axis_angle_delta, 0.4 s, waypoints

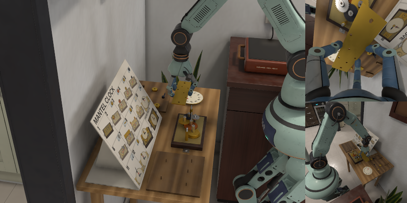R 405 -120 921, 1 0 -100, 96 -27 1, 56, tips 0 -45 147, 25 20 145, -24 20 145. Base. Camera 597 1303 1816, -5 -83 -55, -100 6 0

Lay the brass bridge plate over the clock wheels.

position: -1.2 9.4 0.0; rotation: 0.42 0.35 0.84 1.0; gripper: 4.2; thumb: 0.0 1.5 -0.3; index: -0.5 -0.8 -0.2; middle: 0.6 -0.9 -0.3
